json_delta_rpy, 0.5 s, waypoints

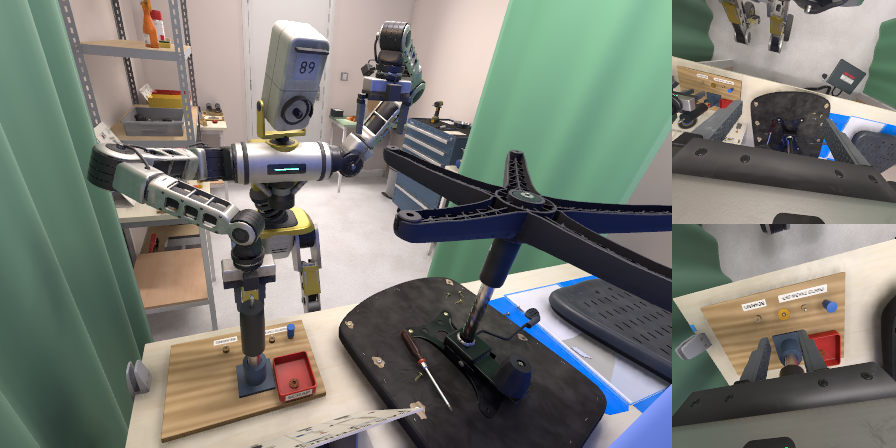R 428 -155 164, 0 0 -100, 1 100 0, 39. L 261 211 533, 0 0 -100, 0 100 0, 110. Base. Camera 1002 -207 707, -80 35 -49, 35 93 9

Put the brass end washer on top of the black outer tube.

{"right": {"position": {"x": 0.4, "y": 0.1, "z": -124.1}, "rotation": {"roll": 0.1, "pitch": -0.1, "yaw": 0.0}}, "left": {"position": {"x": -0.1, "y": 0.0, "z": 0.3}}, "base": {"forward": -0.2, "left": 0.0, "turn_left": 0.0}}
